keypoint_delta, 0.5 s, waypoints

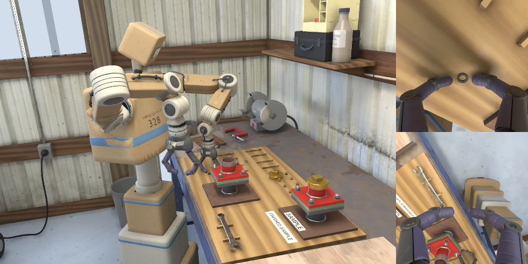R -87 498 1055, 0 100 1, -95 0 31, 24, tips 0 -21 130, 0 20 130. L 9 726 1526, 0 100 0, 78 0 -63, 31, tips 0 24 130, 0 -23 131. Base. Camera 740, -2 32 95, 100 7 0

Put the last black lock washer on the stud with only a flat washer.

R500500500504500499495500502t500500500i500500500 L500500500492499508511500492t500493500i500505500
